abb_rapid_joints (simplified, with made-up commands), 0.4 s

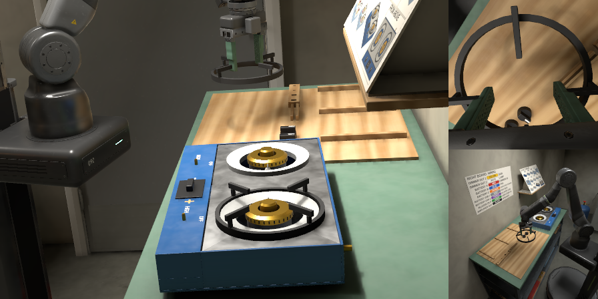R joints -47 34 92 1 54 76, 421 292 989, -1 0 -100, 49 87 0, 74. Torso joints 499. Base. Camera 1037 -1394 1416, -36 87 -34, 93 35 -8
MoveAbsJ [-46.8,33.6,92.3,0.5,54.1,75.9], v10, fine, tool0;
g_MoveTo 73.9;
Set_torso [499.4];
Set_base [0.0,0.0,0.0];

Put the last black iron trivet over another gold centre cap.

MoveAbsJ [-34.8,31.6,94.7,-0.1,53.9,63.8], v300, fine, tool0;
g_MoveTo 109.7;
Set_base [0.1,-0.1,0.0];
